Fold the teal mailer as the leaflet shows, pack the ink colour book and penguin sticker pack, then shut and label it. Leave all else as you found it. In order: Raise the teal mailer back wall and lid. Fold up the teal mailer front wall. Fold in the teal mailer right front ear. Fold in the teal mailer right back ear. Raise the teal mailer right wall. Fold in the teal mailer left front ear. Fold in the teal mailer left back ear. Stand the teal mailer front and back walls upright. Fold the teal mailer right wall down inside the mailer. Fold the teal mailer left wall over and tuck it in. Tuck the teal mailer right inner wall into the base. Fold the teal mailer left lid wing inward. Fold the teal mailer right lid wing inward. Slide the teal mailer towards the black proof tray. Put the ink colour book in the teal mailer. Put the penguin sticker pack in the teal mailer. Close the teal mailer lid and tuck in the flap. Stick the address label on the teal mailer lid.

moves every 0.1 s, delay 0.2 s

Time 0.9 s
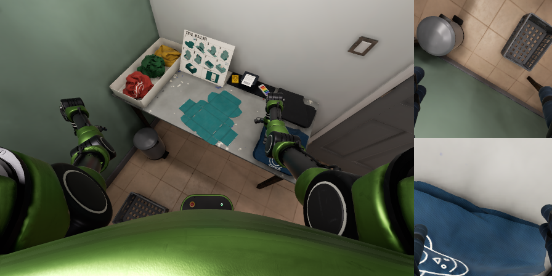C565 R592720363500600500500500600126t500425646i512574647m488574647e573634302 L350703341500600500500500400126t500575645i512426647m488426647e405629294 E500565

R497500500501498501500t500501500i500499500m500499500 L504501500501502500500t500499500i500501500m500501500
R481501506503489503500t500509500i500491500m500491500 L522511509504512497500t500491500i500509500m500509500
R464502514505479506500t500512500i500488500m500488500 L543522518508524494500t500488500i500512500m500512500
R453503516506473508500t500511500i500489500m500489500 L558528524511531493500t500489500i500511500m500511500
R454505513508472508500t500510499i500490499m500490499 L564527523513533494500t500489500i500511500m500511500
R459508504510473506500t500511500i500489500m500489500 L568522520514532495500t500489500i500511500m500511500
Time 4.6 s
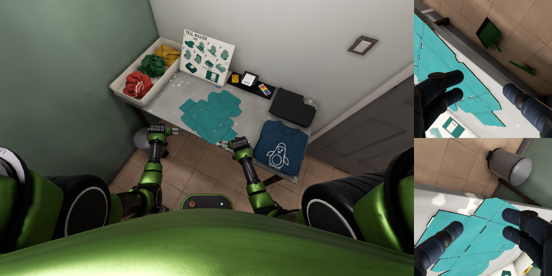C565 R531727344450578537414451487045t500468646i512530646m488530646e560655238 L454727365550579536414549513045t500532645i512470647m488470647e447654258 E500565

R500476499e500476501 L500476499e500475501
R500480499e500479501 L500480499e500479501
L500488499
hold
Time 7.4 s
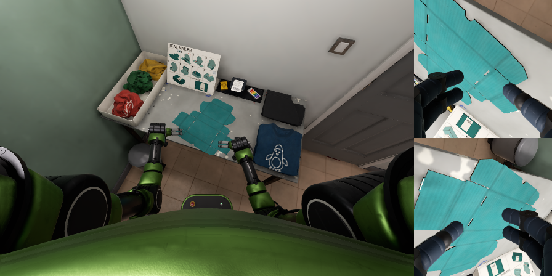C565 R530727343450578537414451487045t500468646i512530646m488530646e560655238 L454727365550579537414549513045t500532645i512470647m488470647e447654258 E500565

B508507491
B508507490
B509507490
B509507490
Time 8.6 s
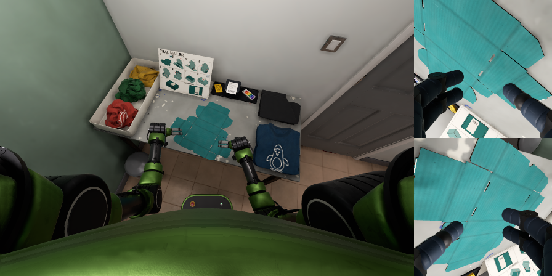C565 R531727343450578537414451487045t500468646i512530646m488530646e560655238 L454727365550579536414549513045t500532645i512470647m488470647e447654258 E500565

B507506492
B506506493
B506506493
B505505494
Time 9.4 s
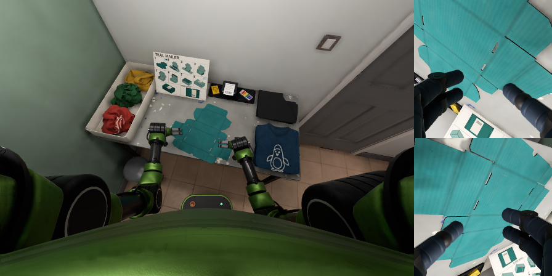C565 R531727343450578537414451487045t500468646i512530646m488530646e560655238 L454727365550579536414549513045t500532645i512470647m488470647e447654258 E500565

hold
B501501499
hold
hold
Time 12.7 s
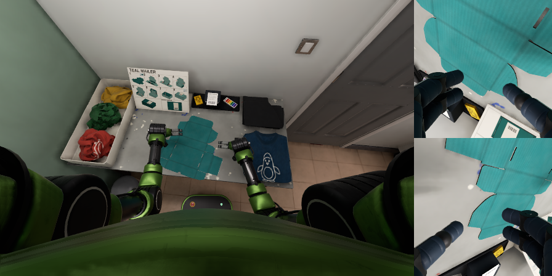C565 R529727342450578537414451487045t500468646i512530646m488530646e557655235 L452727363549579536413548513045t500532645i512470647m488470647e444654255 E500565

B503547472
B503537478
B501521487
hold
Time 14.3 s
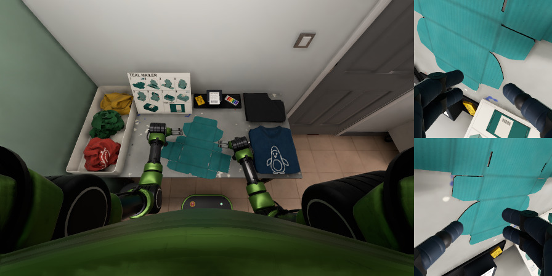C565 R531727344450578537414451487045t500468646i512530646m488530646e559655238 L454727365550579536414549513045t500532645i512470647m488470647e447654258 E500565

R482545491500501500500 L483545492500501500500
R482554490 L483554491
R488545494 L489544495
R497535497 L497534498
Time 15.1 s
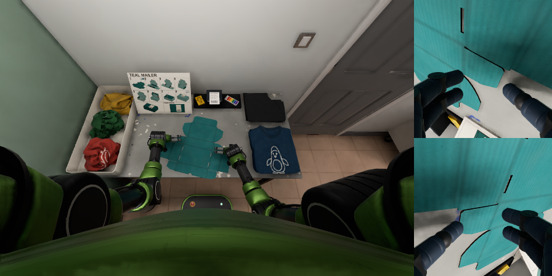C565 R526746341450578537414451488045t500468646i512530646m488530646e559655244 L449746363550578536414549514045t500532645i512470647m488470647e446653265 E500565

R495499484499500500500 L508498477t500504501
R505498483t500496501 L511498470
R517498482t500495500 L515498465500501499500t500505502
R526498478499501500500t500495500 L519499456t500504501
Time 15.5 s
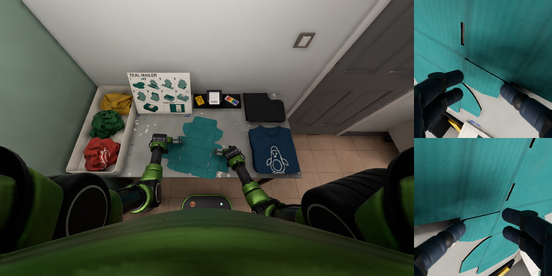C565 R524749339451578538413452487042t500471645i512530646m488530646e559655243 L451749360550579536413548514042t500529645i512470647m488470647e446654262 E500565

R529499474 L522499448
R528499473500501500500 L523500444
R526500474t500498501 L523500445499501499500
R524500475500501500500 L522500450
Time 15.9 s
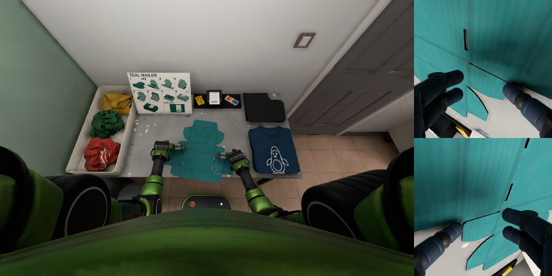C565 R531748332451579537413452489045t500468645i512530646m488530646e560655235 L456748347550578536414548515045t500532646i512470647m488470647e448655247 E500565

R521500478 L520500454
R517500481500501500500 L517501462t500501500
R513500486t500499500 L514501471500501499500
R507501493 L508501485t500500501
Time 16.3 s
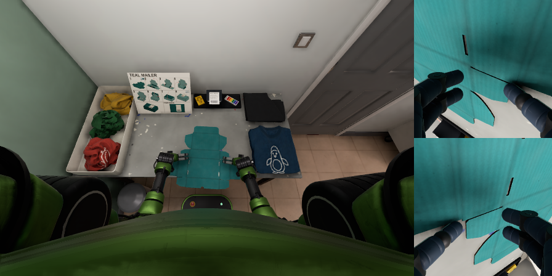C565 R539748325451579538413451489046t500468646i512530646m488530646e560653227 L463748330551579536414548515046t500533646i512470647m488470647e447654232 E500565

R501501500 L503501497
L500501503t500500501
Rt500499500 Lt500499500
Lt500501500
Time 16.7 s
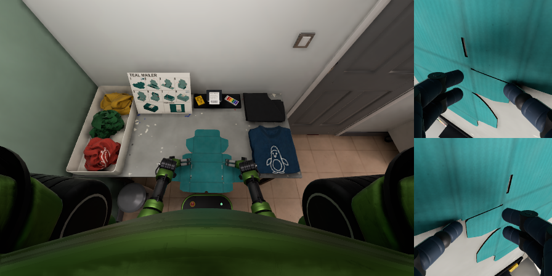C565 R543748322451579538413452489045t500468646i512530646m488530646e560653224 L467748324551578536414548517045t500533646i512470647m488470647e446653227 E500565

R499500501 L500501500
Lt500502500
R500498502500500501500t500499501 L501497499500500500500
R505488511500498504500 L502483494t500503500
R511478521500496507500 L504467489501499501500
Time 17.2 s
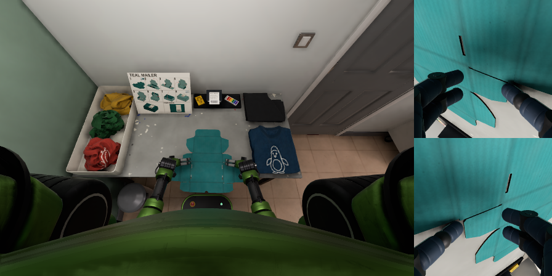C565 R542748322452579538413452490045t500468645i512530646m488530646e560653224 L466748325551578535414549516043t500530646i512470647m488470647e446653227 E500565

R515478530501494512500t500501500 L508466483504498501500t500500499
R517486533502492516500 L513476480506498501500t500499500
R516496537503491519500 L519490475507498501500
R515500541503491520500 L524497473506498501500
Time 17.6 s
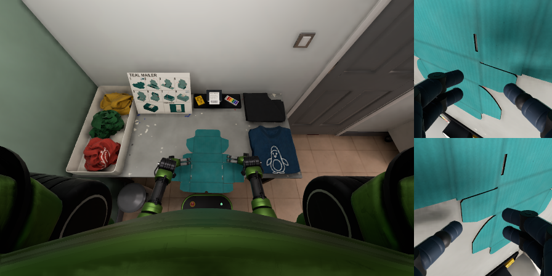C565 R545743327445575536417446487046t500467646i512530646m488530646e557653227 L467740322550578537414548516046t500533646i512470647m488470647e444652221 E500565

R509503543502490520500 L529503468507498501500
R502503543501490520500 L533505464507498500500
R495503540500491519500 L533506461508498500500
R490502535500492517500 L532504463509497500500
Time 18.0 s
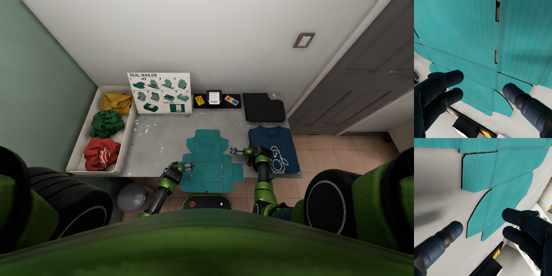C565 R549742341426559531434429477045t500468646i512530646m488530646e558655247 L475738313548576544412545517045t500532646i512470647m488470647e435649215 E500565

R490503525499494512500 L531501463509497501500
R492504515499496507500 L531498463508497501500
R495505502498498502500 L531496462506498501500
R498504493499500498500 L530497460505498501500
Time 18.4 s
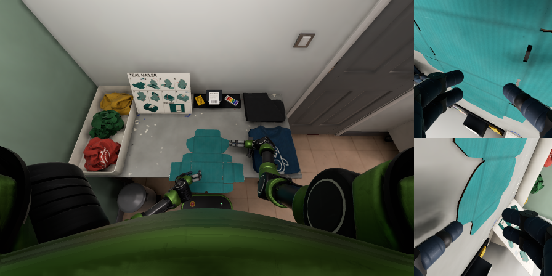C565 R547743353412542523453417471045t500468646i512530646m488530646e566651270 L486740300545572553411542518045t500532646i512470647m488470647e417647223 E500565

R500502491 L526502465504498501500
R501500493500501497500 L521508473503498501500
L514516484
L509521492501499501500
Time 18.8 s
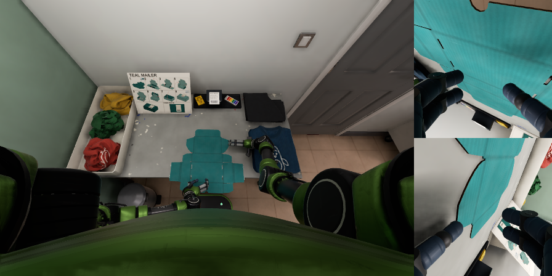C565 R545744352412542522454416472045t500468646i512530646m488530646e567651272 L496739287542568559410539519045t500532646i512470647m488470647e415649241 E500565

L503526498
L500528501
L498522501499500500500
L498512501
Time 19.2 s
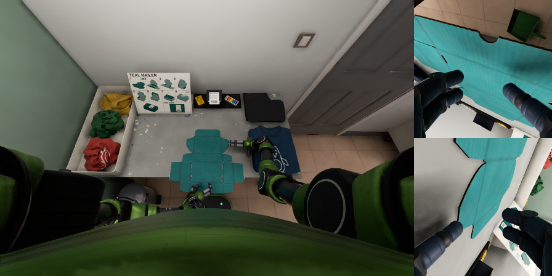C565 R546744352412543522452417472045t500468646i512530646m488530646e566651271 L499744284541568561409538518045t500532646i512470647m488470647e422652246 E500565

hold
hold
hold
R482499500 L500498500
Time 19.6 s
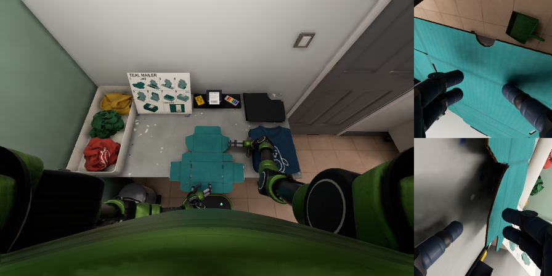C565 R546744352412543522452417472045t500468646i512530646m488530646e566651271 L499751285540568561409538518044t500531646i512470647m488470647e425652245 E500565

R465499500 L500495500t500502500
R454498499 L500489503501500500500
R458497499 L500484507503500500500t500502500
R470496500 L500484519507500500500
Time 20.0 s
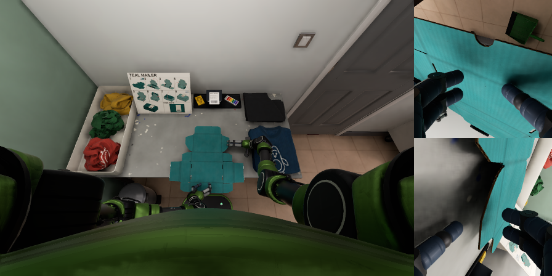C565 R541744353412543522452417472045t500468646i512530646m488530646e564652270 L499750285540568561409538518044t500531645i512470647m488470647e424652245 E500565

R482496499 L500487530511500499500t500499500
R494497500t500501499 L500495540515500500500t500499500
R502498500 L501503542516501500500
R505500499 L502510533513501500500
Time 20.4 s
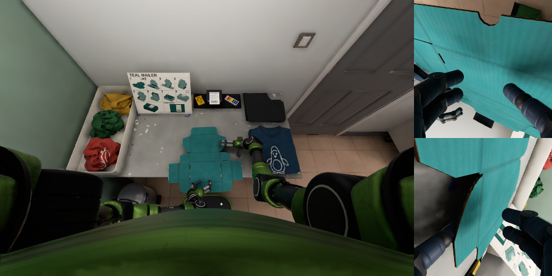C565 R530744353413543522452417472045t500468646i512530646m488530646e561653267 L499745291540564565409537520045t500532645i512470647m488470647e424652244 E500565

R505500499501500500500 L501515521508500500500
R502499496506497499500 L501514507
R500497492514494496500t500499500 L500511498500499499500
R500495484526488490500 L500507494
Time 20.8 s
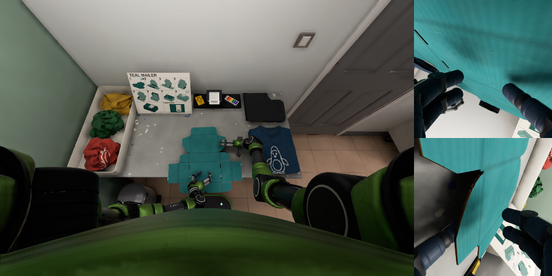C565 R530743353412543522452417472044t500469645i512530646m488530646e561653267 L499748303541554574409533526044t500531645i512470647m488470647e430653242 E500565

R501492477536485486500 L499505494498500499500t500502501
R501489475534484486500t500502500 L500503495t500503501
R500485475526485490500 L500502496t500504501
R500477474513485494500t500504500 Lt500506501
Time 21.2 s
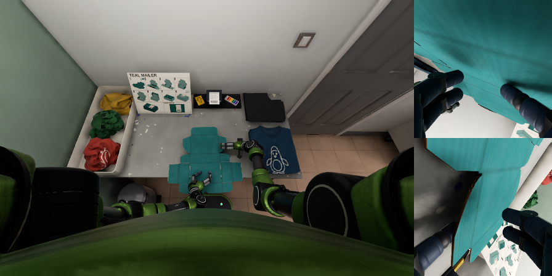C565 R530742349414545523450431447047t500466645i512530646m488530646e560654257 L499750303541553575409533526042t500529645i512470647m488470647e433654242 E500565

R499469471505485496500t500505500
R499466469499486495500 Lt500507502
R498468469498488493500t500506500 Lt500508502
R498473469498492488500t500507500
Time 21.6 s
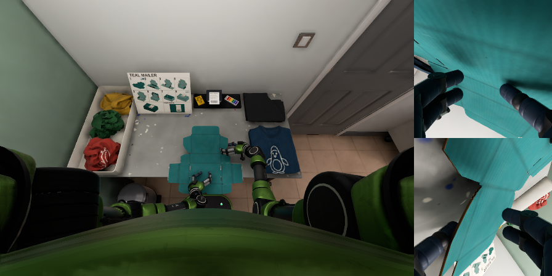C565 R531737342415549520454450426048t500465646i512530646m488530646e558655245 L499749303541553574409533526041t500528645i512470647m488470647e432654243 E500565

R497477469499495483500 Lt500509502
R496481466502495481500t500506499
R496486463505493481500t500506499 Lt500510501
R496492460508491482500
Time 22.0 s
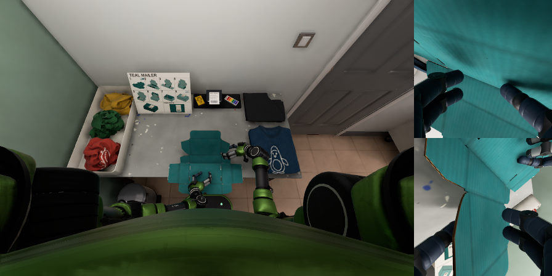C565 R531726330421560508458455421045t500468646i512530646m488530646e556654232 L499749302541553574409533526042t500529645i512470647m488470647e432654243 E500565

R497497459510489483500 Lt500510501
R498503459512487483500t500504499 Lt500510502
R499509458512485484500 Lt500510502
R500515458512484485500t500503499 Lt500511502
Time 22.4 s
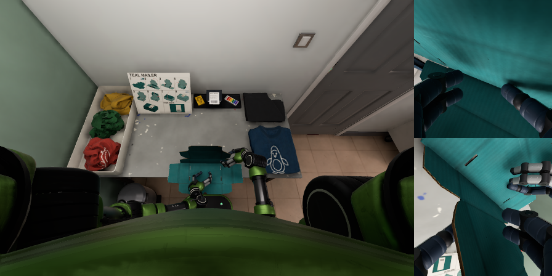C565 R530723318435576507457471415043t500470646i512530646m488530646e558650216 L500749302541553574409534526043t500530645i512470647m488470647e432654243 E500565

R500519459510484486500t500502499
R500521463508485488500t500501499 Lt500511501
R500521470506488490500t500500499
R499515484503495495500
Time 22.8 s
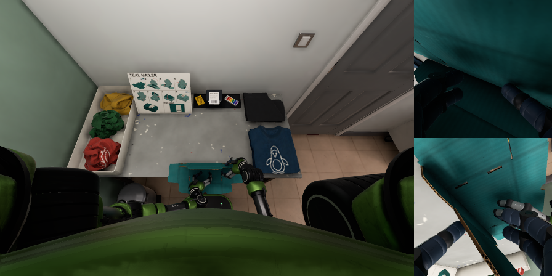C565 R530728304449586508470491405042t500471645i512530646m488530646e563645204 L500749303541553574410534526044t500531646i512470647m488470647e432654243 E500565

R498506499500503500500t500500499
R499490521497514507500t500500501
R501478539494523512500t500499501
R507474551493530514500 Lt500511501
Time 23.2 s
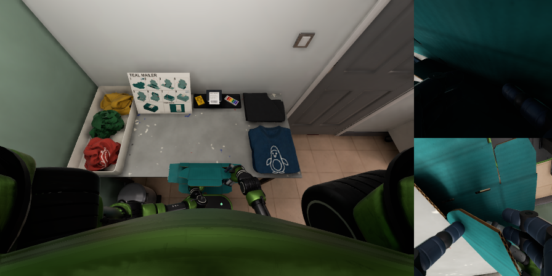C565 R530733297455589508478498403043t500470644i512530646m488530646e568643201 L500749303541553574410534526044t500531646i512470647m488470647e432654243 E500565

R513478552492532513500
R521486545491533511500t500499500
R526492536489532510500
R529497523489531510500
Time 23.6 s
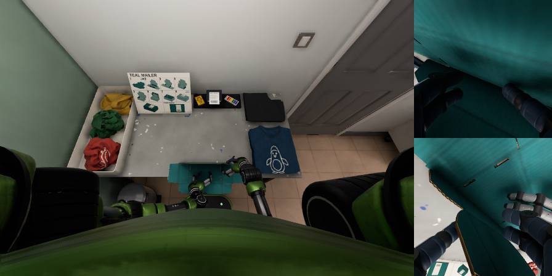C565 R532726311446583517451486414044t500469645i512530646m488530646e563646206 L500749303541553574410534526044t500531646i512470647m488470647e432654243 E500565

R528499512489529510500
R520501503493521507500
R511501498496511503500
hold
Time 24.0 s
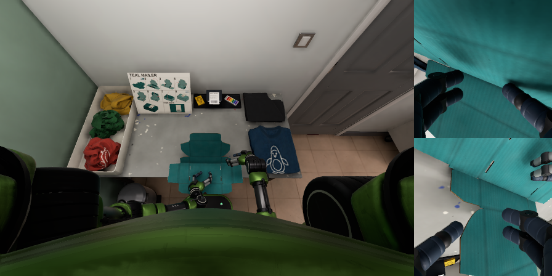C565 R541724321444578527426468440045t500468645i512530646m488530646e557649213 L500749302541553574410534526044t500531645i512470647m488470647e432654243 E500565

Lt500512501
hold
hold
hold
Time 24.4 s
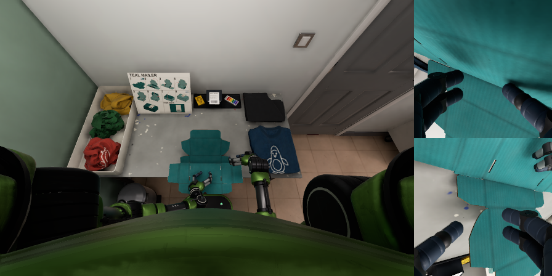C565 R544724320445578530422464449045t500468645i512530646m488530646e556649212 L500749303541553574410534526044t500531645i512470647m488470647e432654243 E500565

hold
R498500501
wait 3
R487508481495514507500 L496492505488499498500
R475516461491528514500 L496481509477498496500
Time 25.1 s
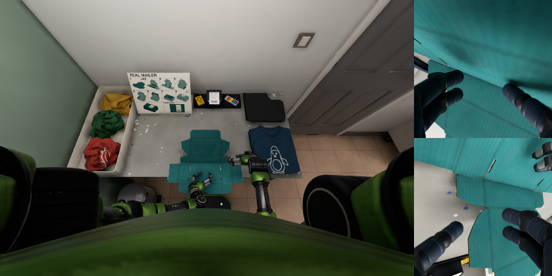C565 R544724320445578530422464449045t500468645i512530646m488530646e556649212 L500749303541553574410534526044t500532645i512470647m488470647e432654243 E500565

R469521447489537518500 L496474514467498492500
R471520447490536518500 L500474517464499488500t500499500
R476518453491532517500 L501482519461499486500t500492499
R478517458491528516500 L502490521458499486500t500490499
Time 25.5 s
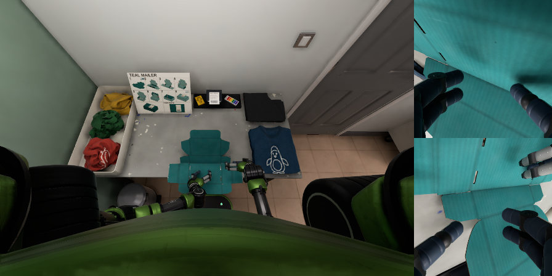C565 R537728310444574537417451472045t500468645i512530646m488530646e562646204 L499745304542567562410541516055t500542646i512470647m488470647e427652236 E500565

R480516463491526516500 L501497521456500487500
R479515466491524515500 L500501520455500488500
R479515467491523515500 L498509514463499492500
R478514468491522515500 L496518508474498498500t500499500
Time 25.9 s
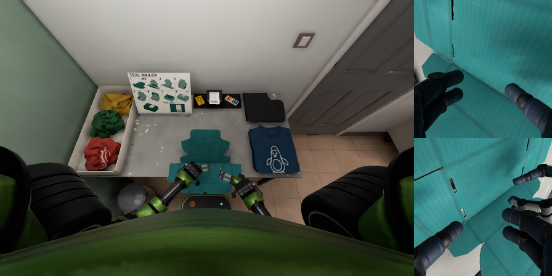C565 R529734296446568550424435506045t500468645i512530646m488530646e581642204 L499741311552581527418556490046t500533646i512470647m488470647e438654233 E500565

R479514467491521515500 L496524500488498504500
R479513467491520515500 L497523495499499506500
R480513467491519515500 L498514494504500505500
R480514468490519515500 L500506495505500503500
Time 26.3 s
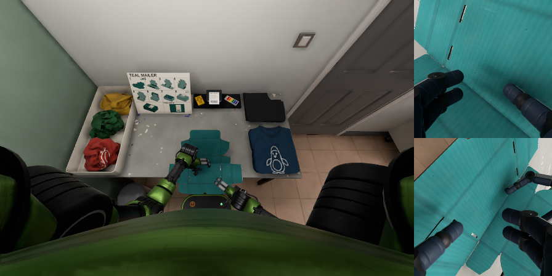C565 R523738286448564557439426529045t500468645i512530646m488530646e598641217 L498745313558582500422555470045t500532646i512470647m488470647e448655247 E500565

R480515471490519515500 L501503497t500507502
R480517474490520515500 L501502497t500509503
R480520480492520515500 Lt500510503
R479522487495520515500 Lt500511503
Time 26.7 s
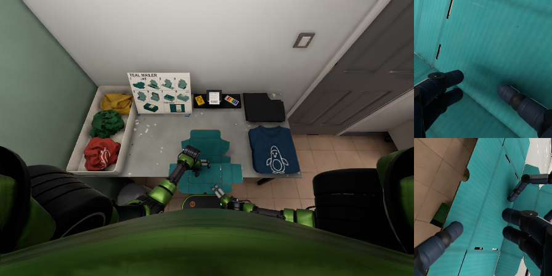C565 R516743276451562562461421548045t500468645i512530646m488530646e604643240 L498749313553585502419551471038t500525644i512470647m488470647e448655247 E500565

R481522498498519513500 Lt500512502
R483519509500517511500 Lt500512502
R489511520502512507500 Lt500513502
R495502527503507504500 Lt500514502
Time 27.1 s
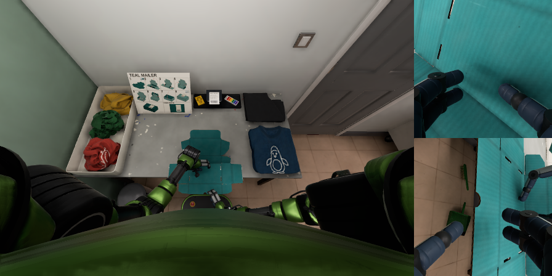C565 R509749269456558568488421560045t500468645i512530646m488530646e595647251 L498748312552585503419551471040t500527645i512470647m488470647e447655246 E500565

R501492529502502500500 Lt500515502
R503484526501498499500 Lt500516502
R503476514 Lt500516502
R501470502500498499500 Lt500517502
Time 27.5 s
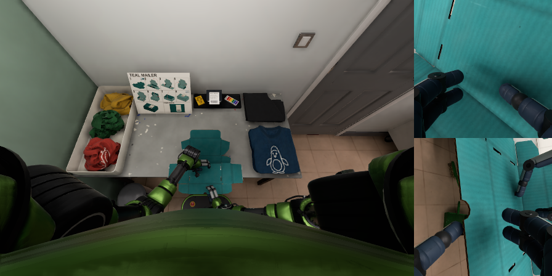C565 R506752278461553575503419559045t500468645i512530646m488530646e591649245 L498748313553585503419551471041t500528645i512470647m488470647e448655246 E500565

R499468500t500502500 Lt500517502
R499470505 Lt500518502
R499475514t500505499 L499507497t500519503
R499479520t500507499 Lt500521503
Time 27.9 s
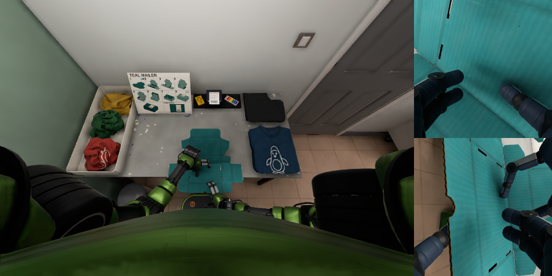C565 R507744281460554574500419559048t500465646i512530646m488530646e596647240 L498747313552585503419551471040t500527644i512470647m488470647e447655247 E500565

R499484526t500510499 Lt500522503
R499489530t500511499 Lt500523503
R499495532t500512499 Lt500523503
R499500532t500512498 Lt500524502
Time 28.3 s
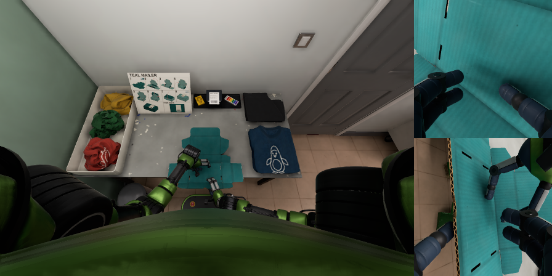C565 R507736287460554574500420559051t500462646i512530646m488530646e598645233 L498747314552585503419551471040t500527644i512470647m488470647e447655247 E500565

R499504531t500513498 Lt500524502
R499508528t500512498 Lt500522501
R502510520500499499500
R506508509498497497500
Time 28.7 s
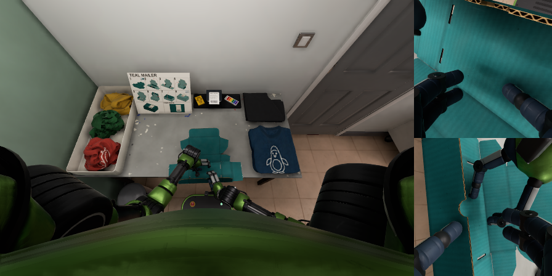C565 R507736296459554574500420560044t500469645i512530646m488530646e590647224 L498747314552585503419551472044t500531646i512470647m488470647e447655247 E500565

R515501492494492493500t500502500
R525493476489485489500t500499501
R533492467484478487500t500496501
R537495465480473488500t500495501
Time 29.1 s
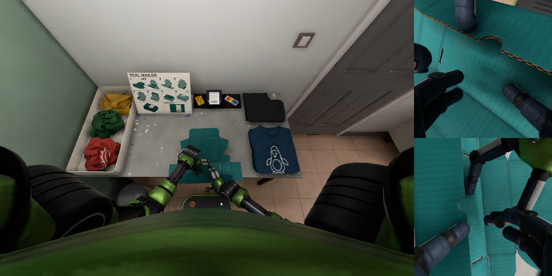C565 R509738300458557571496421561036t500477644i512530646m488530646e585648220 L498747313553585503419551471044t500531646i512470647m488470647e448655247 E500565

R538503470479472490500t500495501
R538509476478474493500t500495501 Lt500522500
R538512487481477494500
R537513497483481495500
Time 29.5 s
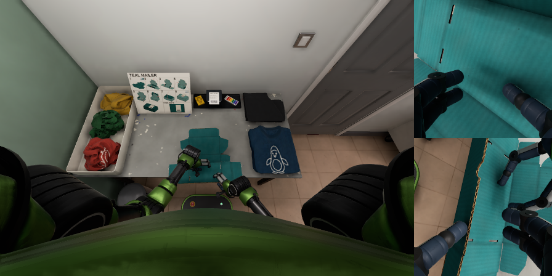C565 R520736288451575544467437571041t500472645i512530646m488530646e578645208 L498747314552585503419551471045t500532646i512470647m488470647e447655247 E500565

R527511504489487495500
R514508508495494496500
R504505507499498497500
hold
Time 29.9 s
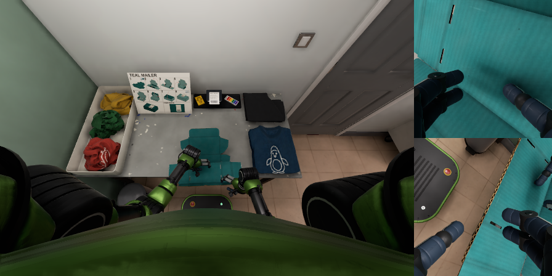C565 R533740285448584517447453571044t500469646i512530646m488530646e562648211 L499747313553585503419551471045t500532645i512470647m488470647e448655247 E500565

R499500502501500499500 Lt500521501
hold
hold
R502496519500496500500
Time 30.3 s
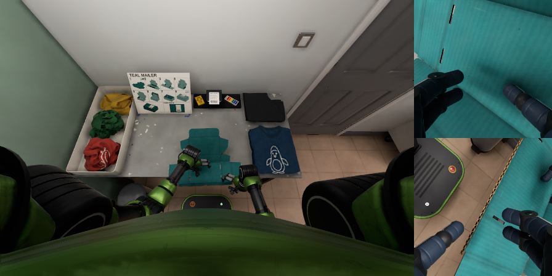C565 R534742287450585515445455570044t500469646i512530646m488530646e562649213 L498747313553585503419551471045t500532645i512470647m488470647e447655247 E500565

R503492537500494500500
R497487545
R487486537
R476488526500500499500
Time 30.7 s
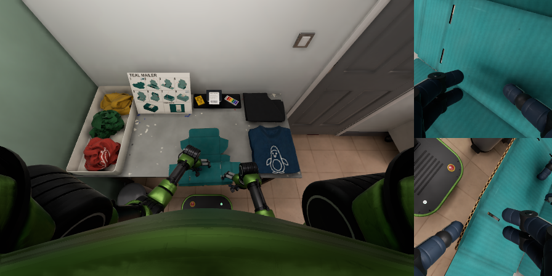C565 R534740292449585514443455568045t500468646i512530646m488530646e561651218 L498747314553585503419551472045t500532645i512470647m488470647e447655247 E500565

R469492518t500501499
R465498509 Lt500521502
R464502501t500502499
R466505491 Lt500520502
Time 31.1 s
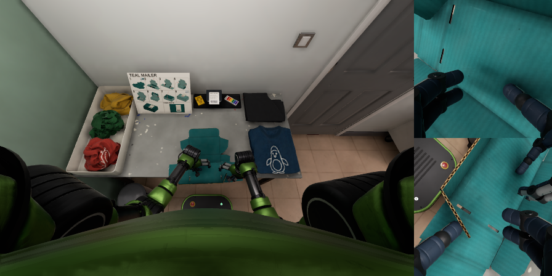C565 R528737302450586513441455567046t500467646i512530646m488530646e561653227 L498747313553585503419551471045t500532645i512470647m488470647e447655246 E500565

R470506482t500502500
R476508476t500502500
R482508474 Lt500521501
R490505479
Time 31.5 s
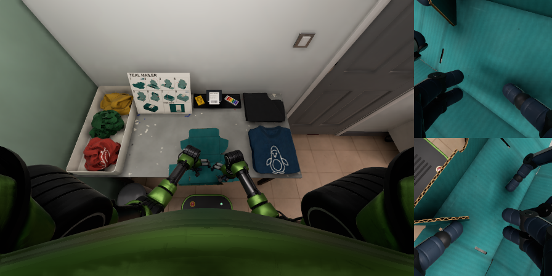C565 R517738301450586513441455567045t500468645i512530646m488530646e564654230 L498747313552585503419551471044t500531646i512470647m488470647e447655246 E500565

R497498487
R508482499t500499500
R516468508
R520463513
